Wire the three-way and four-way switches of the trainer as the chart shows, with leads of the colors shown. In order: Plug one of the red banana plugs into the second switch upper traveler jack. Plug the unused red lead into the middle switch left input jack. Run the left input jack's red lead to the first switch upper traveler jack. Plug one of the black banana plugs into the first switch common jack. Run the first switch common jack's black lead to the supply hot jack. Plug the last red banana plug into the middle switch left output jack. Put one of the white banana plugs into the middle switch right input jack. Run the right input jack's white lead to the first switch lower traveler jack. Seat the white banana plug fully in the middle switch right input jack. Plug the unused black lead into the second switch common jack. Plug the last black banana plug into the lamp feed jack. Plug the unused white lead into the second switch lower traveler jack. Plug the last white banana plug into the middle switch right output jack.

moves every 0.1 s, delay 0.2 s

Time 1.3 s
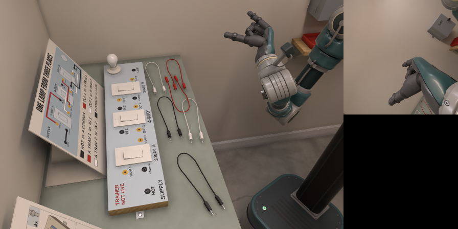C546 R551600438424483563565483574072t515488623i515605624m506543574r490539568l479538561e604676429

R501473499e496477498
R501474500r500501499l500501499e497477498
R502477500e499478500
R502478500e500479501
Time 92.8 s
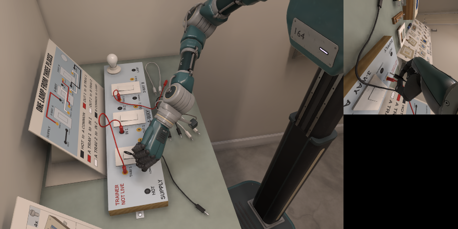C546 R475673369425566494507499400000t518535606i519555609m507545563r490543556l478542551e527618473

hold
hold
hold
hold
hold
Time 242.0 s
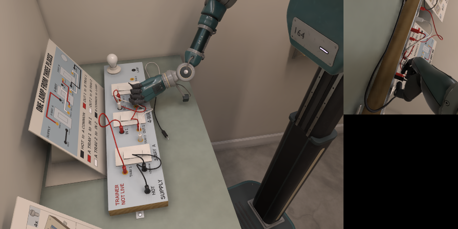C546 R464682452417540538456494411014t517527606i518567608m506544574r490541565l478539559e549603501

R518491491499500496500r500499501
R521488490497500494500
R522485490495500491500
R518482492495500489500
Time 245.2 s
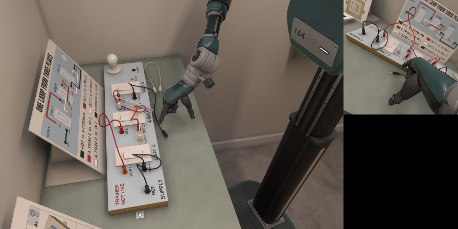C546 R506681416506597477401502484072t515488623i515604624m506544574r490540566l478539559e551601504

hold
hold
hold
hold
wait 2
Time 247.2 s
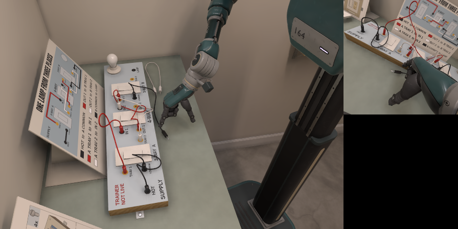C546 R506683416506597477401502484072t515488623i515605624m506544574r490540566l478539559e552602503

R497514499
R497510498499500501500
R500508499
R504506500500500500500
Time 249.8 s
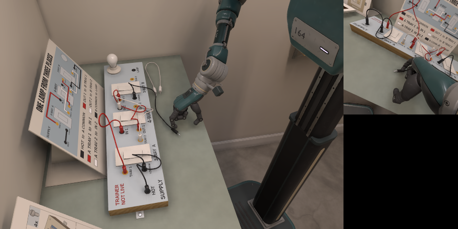C546 R514689419505597476401502484033t516514611i516580613m506544574r490540566l478539559e558603504

R495499501t501505499i501495500
R495499500t500501500i500495500
R495500500i500497500
R495500501
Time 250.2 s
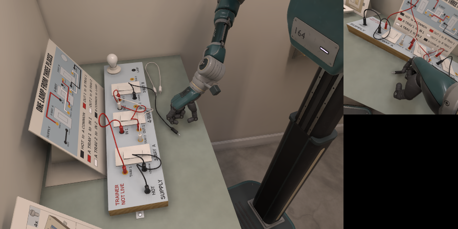C546 R512689420505597476401501484018t517524607i517570608m506544574r490540566l478539559e557602504

R495499501t500503500
R495499501500501501500t500501499i500498499
R495499501t501504498i501495498m500500498r500500499l500500499
R495499501t501500500i500499500m499500500r500500501l501500500
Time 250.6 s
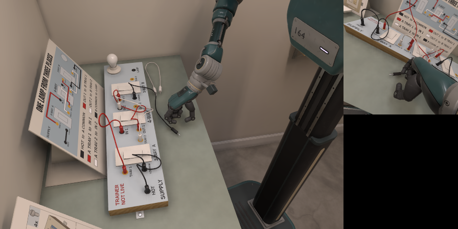C546 R509688420505597476401501484016t517525607i517567608m506544574r490540566l478539559e556602504

R495499501t500503499i500497499m500500499r500500499
R495500501t500501501i499502501m500500501r500500501
R495499500
R497499500
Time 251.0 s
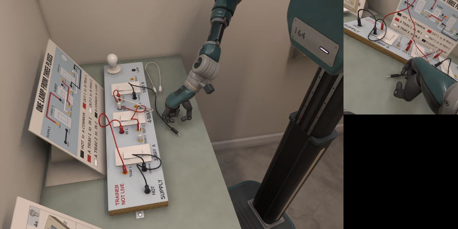C546 R507688421504597476401500485012t517527606i518564607m506544573r490540566l479539559e555601504

Ri500501500
hold
hold
R501500499
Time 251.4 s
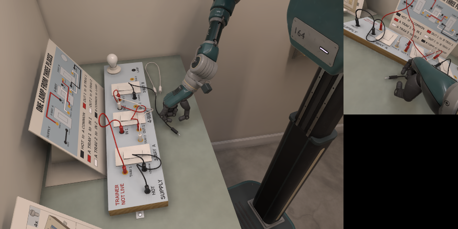C546 R506688421504597476401500485013t517528606i517567608m506544574r490540566l479539559e554601504

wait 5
R499503497500493501500
R498507495500487501500
R497510494501484500500
R497511494501484500500
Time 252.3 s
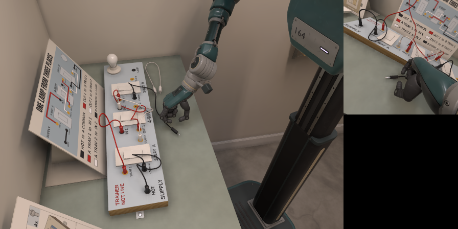C546 R505690420505597476403499476013t517528606i517567608m506544574r490540566l479539559e552601504

R496511494501484500500
R497511495500485500500
R498510496500488500500
R500509497500492500500
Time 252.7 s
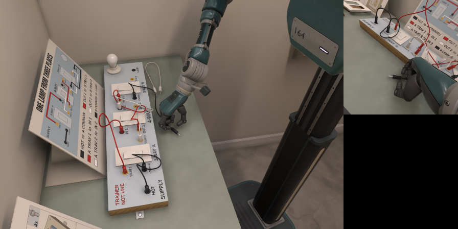C546 R504695418511597479411500454013t517528606i517567608m506544574r490540566l479539559e545600502

R500506498500496501500
R501504499
R502502499500500500500
hold
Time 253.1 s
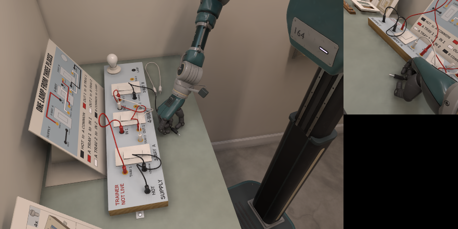C546 R503697417512597480415499447012t517528606i517567608m506544574r490540566l479539559e543601500

R501502499
Rt500499501
Rt500502501i500497500
Rt500504501i500495500
hold
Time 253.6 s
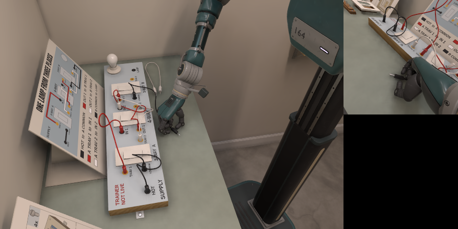C546 R503698417512597480415500447012t517528606i517566608m506544574r490540566l479539559e543601500

Ri500495500
Ri500495500
Rt500502500i500495500
Rt500503500i501495500
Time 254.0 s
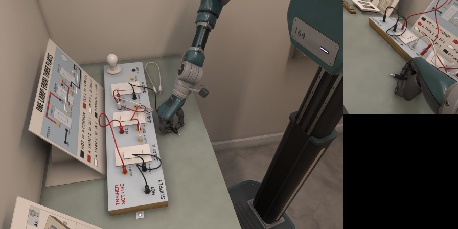C546 R504698417512597480415500447006t517531606i518560608m506544574r490540566l479539559e543601500

Rt500504500i501495500
Rt500499501i500499500
Rt500502499i500497498m500500499r500500499
Rt501506497i501494496m500500497r500500497l500500497
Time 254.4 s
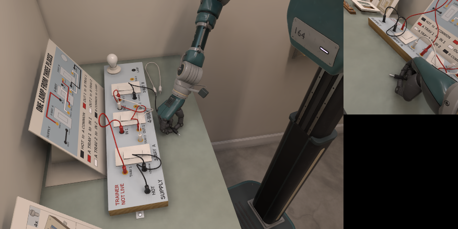C546 R503698417512597480415500447002t518533606i519556608m506544574r490540566l479539559e543601500

Rt501508496i502492495
Rm500500497r500500497
R502498500t500508497i501491496m500500497r500500497l501500498
R502495499m500500497l501501498
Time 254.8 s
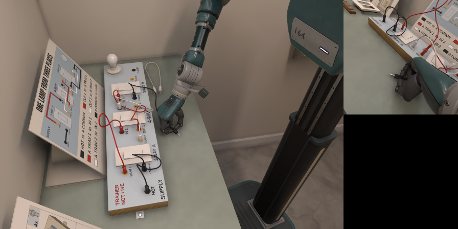C546 R503698417512597480415500447000t518535605i520556607m506544571r490540563l479539557e543601500

R501491499t500506498i501492497m500500497r500500497l501501498
R501489499t501503499i501495497m500500497r500500497l500500498
R501486500t501502499i501496497m500500497l500500498
R501483499m500500497r500501498l500500498
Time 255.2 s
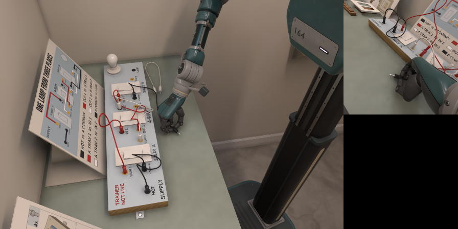C546 R503695417512597480415500447000t518535606i519556608m506544567r490540560l479540554e542599501

R501482500t500502499m500501498
R501483500i501495498r500501499l500501499
R501489499
Rr500501499
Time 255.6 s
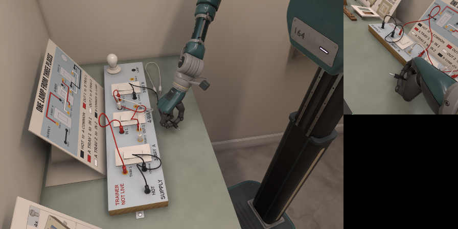C546 R503688417512597480415500447001t518535606i519556608m506544564r490541558l479540552e541594504

hold
hold
R501493501r499501499
R500483503
R499469508502501501500
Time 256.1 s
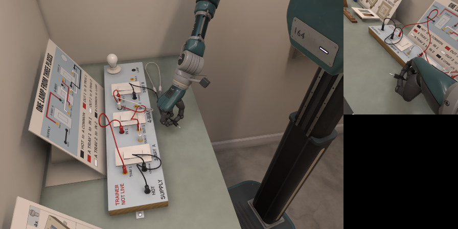C546 R503687417512597480415500447001t518534606i519556608m506545564r490542557l479541552e541592504

R499458514503501502500
R498451522504501503500t500503499i501495497r500501500
R498450528504502503500t500504498i501494496m500500499
R498453531504503504500t500505498i501493496r500501499l500501499
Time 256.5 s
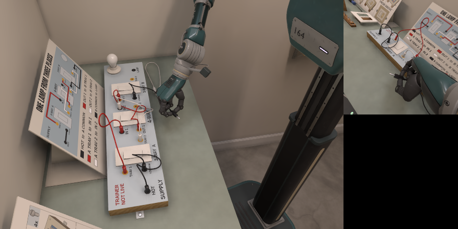C546 R502672422510598482415499448001t518534606i519556608m506545564r490542557l478541552e538575509

R497457534504503505500t500506497i501492495e493418494
R494459539505504506500t500507497
R492460544505505507500t500508496i502491494
R491463547505505509500i502491495
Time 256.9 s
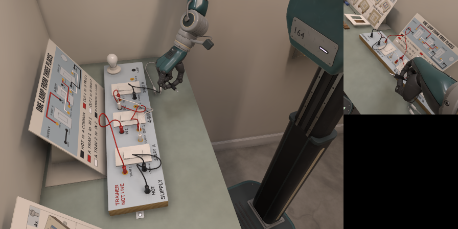C546 R500653435502599488413496451001t518535606i519556608m506545563r490543556l478542551e535541507

R488466548505506511500t501509497i502490495
R484470548507506513500e534471499
R480473548508506515500e529480499
R475477546510505516500t501508497i502491495e521488500
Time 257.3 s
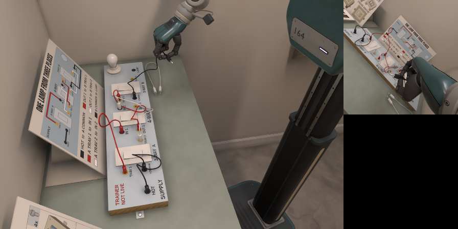C546 R494638455487599495411486457000t518535606i519555608m506545563r490543556l478542551e549523506

R470480544511504516500t500505498i501494496e513496501
R464485540514502515500t500503498i500495497
R458490536516500513500
R451498528517498511500t501504498
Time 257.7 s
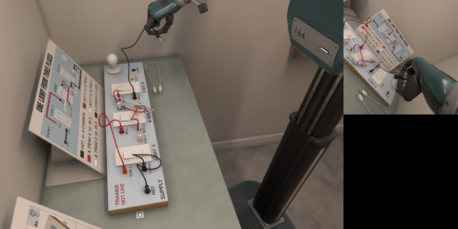C546 R481628476465593511413472460001t517535606i520556608m506545563r490543556l478542551e555519506

R446506520518495509500t501505498i501493496
R447518512519492506500t501506497
R452530508519489504500t501507497i502492495
R468543508518487502500t501508496i502491494
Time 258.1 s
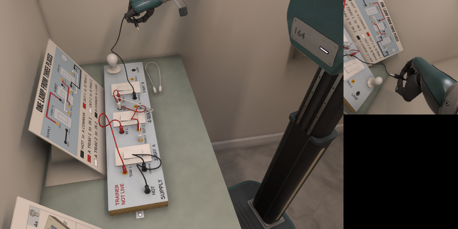C546 R460628488451582530420471448001t518534606i519556608m506545563r490543556l478542551e545529507

R486553509518486501500t501509496i502490494
R503558510517485500500
R514558511515485499500
R518555510511489499500t501508497i502492496
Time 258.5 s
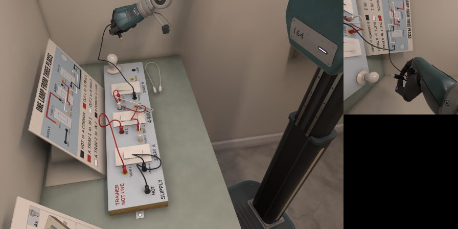C546 R448647493442571541431485429000t518535606i519555608m506545563r490543556l478542551e538550510

R517549507507493500500t500505498i501495497m500501499
R513536504504496500500t501504499
R508522502i500495497m500500501
R504509500l500500501
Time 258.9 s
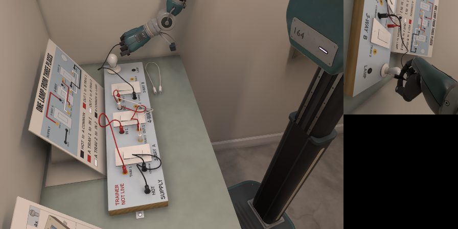C546 R454669497437565542443496418001t517535606i519556608m506545563r490543556l478542551e536565509

Rt500504498r500500501
hold
hold
hold
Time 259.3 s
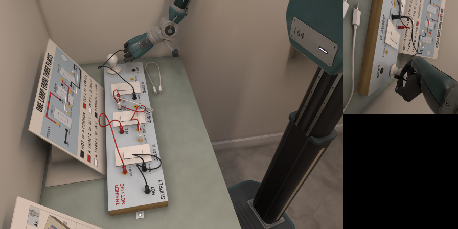C546 R455673497437565542443497418001t518534607i519556608m506545564r490543556l478542551e536567509

hold
R501498499
hold
hold
hold
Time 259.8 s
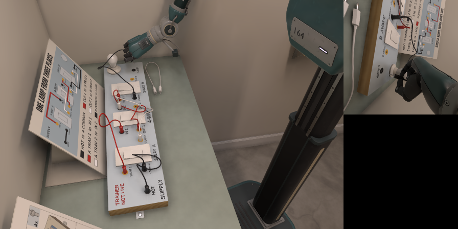C546 R455673498437565542443497418001t518534606i519556608m506545564r490543557l478542552e536567509

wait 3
R499505499498501500500
R497512500496502501500
R497515500495502501500
R498514499496502500500
R500510499
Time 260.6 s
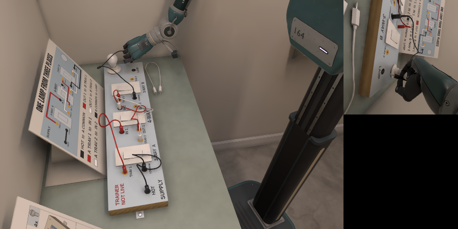C546 R454676498437566540442493419001t518534606i519556608m506545564r490543557l478542552e536572508

R501506499
R502503499
hold
hold
